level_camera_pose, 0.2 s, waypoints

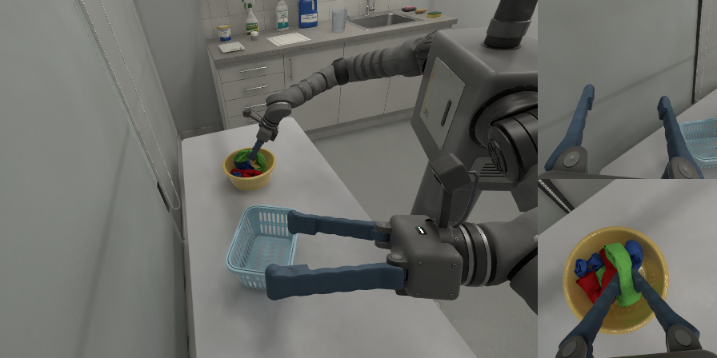R -122 654 944, -48 87 9, 20 0 98, 8. L 0 273 203, -98 7 16, 18 42 89, 124. Camera 1505, -5 64 77, 100 8 0
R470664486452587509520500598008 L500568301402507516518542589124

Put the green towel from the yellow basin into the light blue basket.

R470651486452587510520500598008
